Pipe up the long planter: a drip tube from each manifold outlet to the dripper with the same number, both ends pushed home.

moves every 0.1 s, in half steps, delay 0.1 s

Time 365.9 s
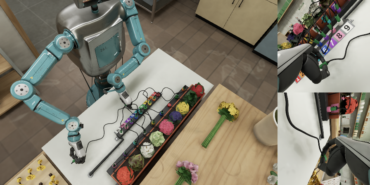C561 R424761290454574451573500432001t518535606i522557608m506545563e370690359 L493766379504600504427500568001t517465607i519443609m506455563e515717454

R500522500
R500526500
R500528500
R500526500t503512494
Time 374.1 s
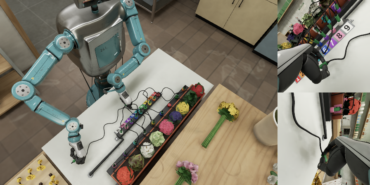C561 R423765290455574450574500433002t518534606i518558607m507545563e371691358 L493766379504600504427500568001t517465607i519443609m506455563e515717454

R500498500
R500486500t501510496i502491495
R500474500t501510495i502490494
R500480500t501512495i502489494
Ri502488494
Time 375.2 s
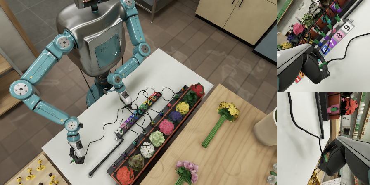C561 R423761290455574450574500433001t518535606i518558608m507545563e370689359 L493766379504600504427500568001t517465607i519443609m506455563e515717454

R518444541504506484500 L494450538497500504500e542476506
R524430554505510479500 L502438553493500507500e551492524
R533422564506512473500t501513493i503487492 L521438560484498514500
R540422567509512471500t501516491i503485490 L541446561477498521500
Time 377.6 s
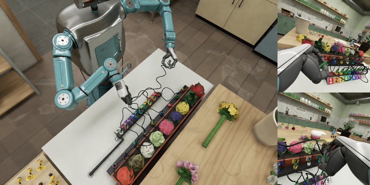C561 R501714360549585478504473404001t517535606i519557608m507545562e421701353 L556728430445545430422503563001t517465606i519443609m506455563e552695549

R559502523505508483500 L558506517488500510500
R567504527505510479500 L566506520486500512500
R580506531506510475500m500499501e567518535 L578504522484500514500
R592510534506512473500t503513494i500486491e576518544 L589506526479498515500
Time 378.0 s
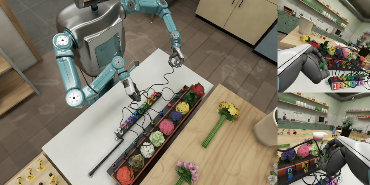C561 R513713365558578478495476403001t517535606i522557608m507546562e432704358 L569729434442536426422502562001t517465606i519443609m506455563e549703550

R602510536507512471500t503516492i500484489e579518553 L597506529477498515500e488564458
R604512536507512469500t504519490i502482487e576520558 L595508529479498515500e495558443
R604512536507512469500t503521487i504480485e571516564 L580508522484498514500e503538442
R602516534507512469500t503523485i505478483e568512569 L560506515488498512500e508522447
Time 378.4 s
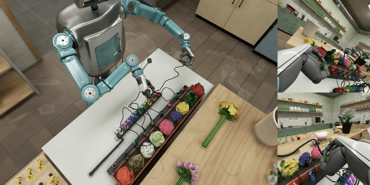C561 R535715372571566475482484403001t518535606i519557608m507545563e449708368 L588729439440517422421502561001t517465607i519443609m506455563e546716541

R599530527506510473500t503524484i506477482e560512570 L537502510493500507500e505512466
R592550520505508479500e552506567
R577570510504504486500t502524485e543490551
R561582499e534486540
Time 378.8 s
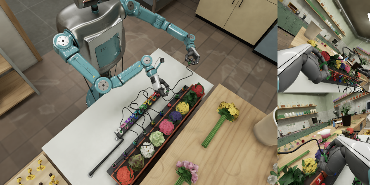C561 R557721378580552472472493404000t519536606i518557608m507545563e462710383 L597730442439509421421501561001t517465607i519443609m506455563e548720533

R540584492500500498500e521502536
R521582493e511518534
R509576495e502524529
R502572498e498528528
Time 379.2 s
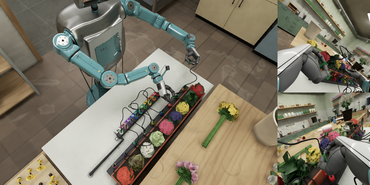C561 R566738378582550471470494405000t519536606i518557608m507545563e468710392 L597730442439509421421501561001t517465607i519443609m506455563e547719533

R498562498t502522485i506478482
R498554500t501519489i505480486m500501499
R498534500t500515492i504484489m500501498
Rt500511495i503487492
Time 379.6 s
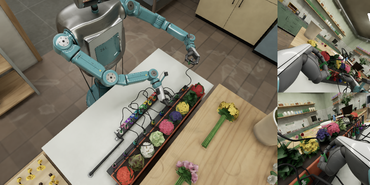C561 R566752378582550472471494405000t519536606i518557608m507545562e467715398 L597730442439510421421501561001t517465607i519443609m506455563e547719534

Rt500510495i503488492
R500500500t500510495m500500501
hold
hold
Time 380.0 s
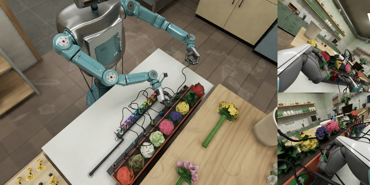C561 R566754378582550472471494405001t519535606i518557608m507546561e467716398 L597730442439510421421501561001t517465607i519443609m506455563e547719534

hold
hold
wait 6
R502508500494500499500
R506516501488500498500t499509496i502490493m500499501
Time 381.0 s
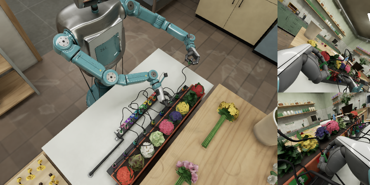C561 R566754378582550472471494405001t519535606i519557608m506546562e467716398 L597730442439510421421501561001t517465607i519443609m506455563e547719534

R504516501i502490494
R502514500t499508497i502491494
R498512500500500502500
R498512502501500506500t500507497
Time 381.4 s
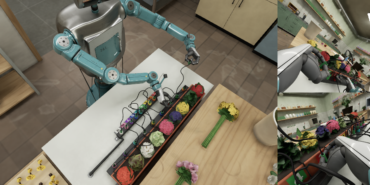C561 R567757378582548469471489405001t518535607i518557608m507545563e469717403 L597730442439510421421501561001t517465607i519443609m506455563e547719534

R496514501503502509500t500508496
R494518501503502509500t501511494i502490495
R494520499503502509500t501513493i502488494
R494520499503502507500t501514493i503487493
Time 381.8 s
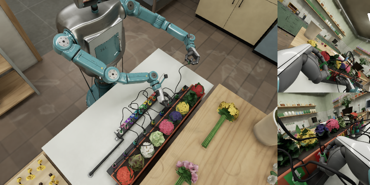C561 R566759378579552469471488405001t519535606i519557607m507545563e469716404 L597730442439510421421501561001t517465607i519443609m506455563e547719534

Rt500516492i502486492
Rt500517491i504484490
hold
R498514500t499516491i503484490
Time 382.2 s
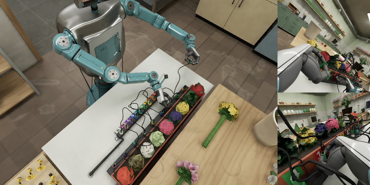C561 R566759378578554469470488405000t521536605i518558607m507545563e469716404 L597730442439510421421501561001t517465607i519443609m506455563e547719533

hold
hold
hold
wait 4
R500510500
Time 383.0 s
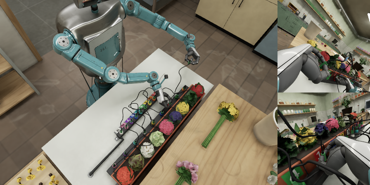C561 R566759378578554469470489405000t522536605i519558607m507545563e469716404 L597730442439510421421501561001t517465607i519443609m506455563e547719534

R500506500t498513493i503487492m500500501
Rt497504498i501495497m500499505
R500504500t496496502i499504500m500499509
R498496500505500495500t496494502i499506500m500501508
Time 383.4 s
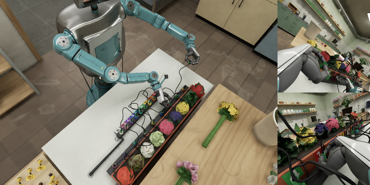C561 R566759378578555469470489405000t521536605i518558607m507544566e469716404 L597730442439510421421501561001t517465607i519443609m506455563e547719534

R498486500509500491500t496493502i499506500m500500504
R498476500512500488500t498496500m500500502 L500500500
R498474500512500488500t500499499i500501500m500500502
R498484500i500499500
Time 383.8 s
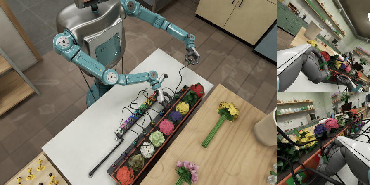C561 R566756378581551473470497405010t517529607i518565607m507544572e467717400 L597730442439510421421501561001t517465607i519443609m506455563e547719534

R500494500m500500502
hold
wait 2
R498500498500500498500t500502500i500498500
R499500496t500505500i500495500
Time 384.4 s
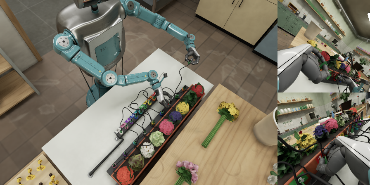C561 R566754378582550474470500405009t517530606i518564607m507544574e466717398 L597730442439510421421501561001t517465607i519443609m506455563e547719534

hold
R500500498500498500500i500495500
Rt500502500i500495500
Ri500495500
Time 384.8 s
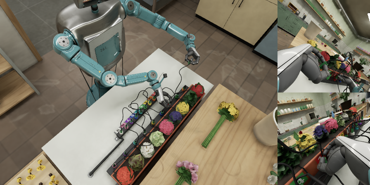C561 R566754377583550474470500405002t517534606i518559608m507544574e466717397 L597730442439510421421501561001t517465607i519443609m506455563e547719534

R499506504t500502500i500495500
R501512506t500503500i500495500
R501518504t500499500i500499500
R498526502t500508495i502491494m500500499
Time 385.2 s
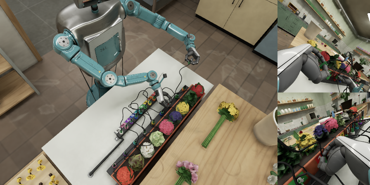C561 R566755378583549475471500404000t518536607i519555609m507544574e466717397 L597730442439510421421501561001t517465607i519443609m506455563e547719534

R496532499t502518488i504483487m500500497
R496538499t503526482i506478482
R496538501i505478483m500500497
R495532503i505478484m500500497
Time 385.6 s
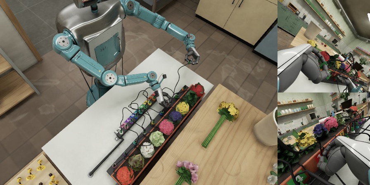C561 R566757377584549474471499404000t520536606i519553606m507544572e466718399 L597730442439510421421501561001t517465607i519443609m506455563e547719533

Rm500500497
Rm500500497
hold
Rm500500497
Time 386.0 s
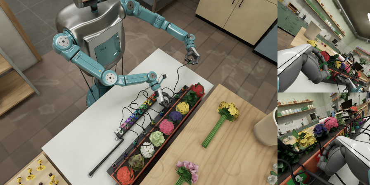C561 R566757378584548474471499404000t520536606i519554606m507544568e466718399 L596730442439510421421501561001t517465607i519443609m506455563e547719533

hold
Rm500500497
hold
Rm500501498
hold
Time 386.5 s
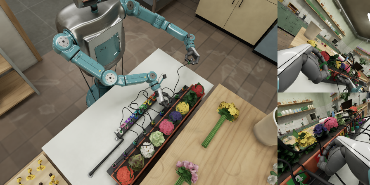C561 R566757378584548474471499404000t520536606i519554606m507544564e466718399 L596730442439510421421501561001t517465607i519443609m506455563e547719534

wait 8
R498520502
R500508502
R500500500e501494492
R502492500
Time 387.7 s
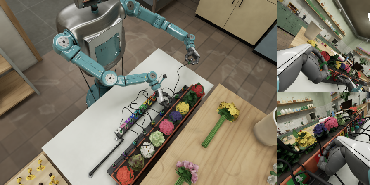C561 R566756378583550474471499404000t520536606i519553607m507545563e466718399 L597730442439510421421501561001t517465607i519443609m506455563e547720534

R500492500t502525482i505477481m500500499
hold
R498494500
hold
hold
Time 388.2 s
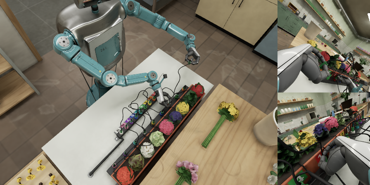C561 R566756378583550475471500404000t518539605i519552607m507545563e466717398 L597730442439510421421501561001t517465607i519443609m506455563e548719534

hold
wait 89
R500496500t503522485i505479483m500500501
Rt501513494i502489491m500499504
Rt500498499i500505498m500499508
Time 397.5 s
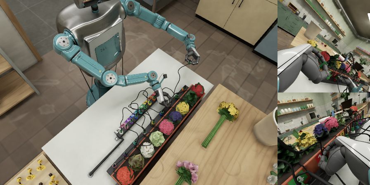C561 R566756378583550475471500404000t518539605i519552608m507545563e466717398 L597730442439509421421501561001t517465607i519443609m506455563e547719534

R498494502t499490503i498513500m499501508
R494478501t499488503i498513500m499500506
R487462504i498510501m500499505
R481436505t500497499i499503500m500499503
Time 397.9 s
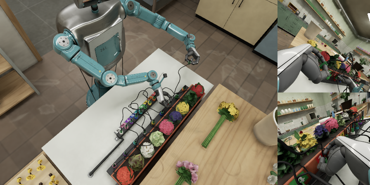C561 R566754378583549474471500404008t518531607i518563607m506545571e466717397 L597730442439510421421501561001t517465607i519443609m506455563e547719534

R474420508500498502500e485482451
R472426510495488505500i500499500e480478444
R474442512488478510500
R478462513486472514500
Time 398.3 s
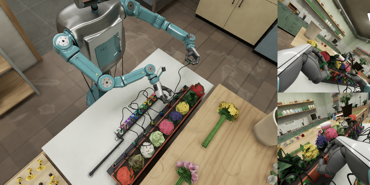C561 R561739380583551477474498403012t518528606i517566607m506544574e462714387 L597730442439509421421501561001t517465607i519443609m506455563e547719534

R482480513483472516500
R484488512483470516500
R484492512483470516500
R486492512483470516500e478476462
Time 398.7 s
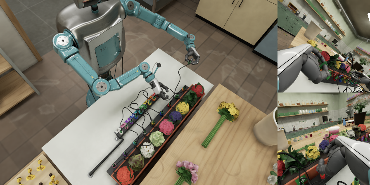C561 R556733383581558488495485401012t518528606i517566608m506544574e457711377 L597730442439509421421501561001t517465607i519443609m506455563e547719533

R488494510483470516500
R488496510485470516500
R488496510485470516500
R489494508483470516500
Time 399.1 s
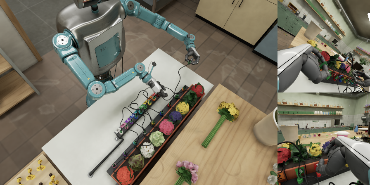C561 R553732386575566497520474405012t518528606i517566608m506544574e452706370 L597730442439509421421501561001t517465607i519443609m506455563e547719534

R491498507483470516500
R493500507483470516500e486466476
R495500507483470516500
R497500506485470516500
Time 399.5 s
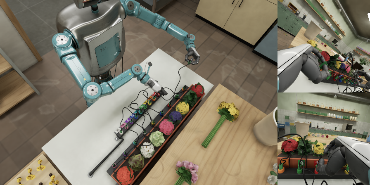C561 R551732388567574505543466416012t518528606i517566608m506544574e448701365 L597730442439510421421501561001t517465607i519443609m506455563e547719534

R497500506485468516500
R497500506483470516500
R499504506483470516500
R502504502483470516500
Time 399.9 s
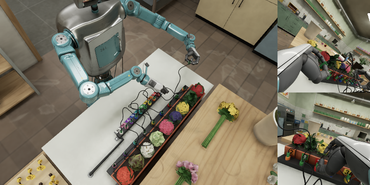C561 R550733389556582509564464433012t518528606i517566608m506544574e446694361 L597730442439510421421501561001t517465607i519443609m506455563e547719534

R502504502483470516500e501458492
R502506502483470516500
R504508503485470516500
R506508503485470516500
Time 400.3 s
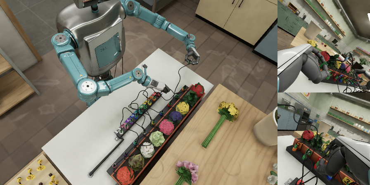C561 R550734390544589509581465454012t518528606i517566608m506544574e447686360 L597730442439509421421501561001t517465607i519443609m506455563e547719534

R506508501483470516500
R508510501483470518500
R508512501483470518500
R508512501483470516500e529448523
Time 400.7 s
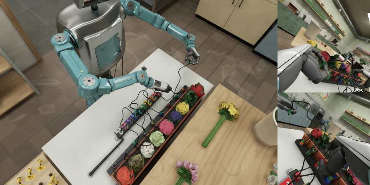C561 R550736390531595507593472477012t518528606i517566608m506544574e450678361 L597730442439510421421501561001t517465607i519443609m506455563e547719534

R508514499483470516500e532454527
R508516499483470516500e529474525
R510520500483470516500e523502520
R510526500483470516500e525516520
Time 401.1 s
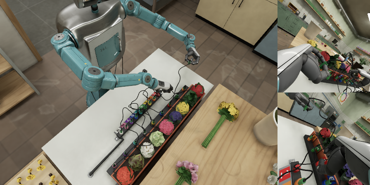C561 R552740390518598500598482502012t518528606i517566608m506544574e456670366 L597730442439510421421501561001t517465607i519443609m506455563e547719534

R510534502483470516500e527524522
R512546504486474514500e529538525
R514552504488478512500e524546526
R510552502491482509500e521544523
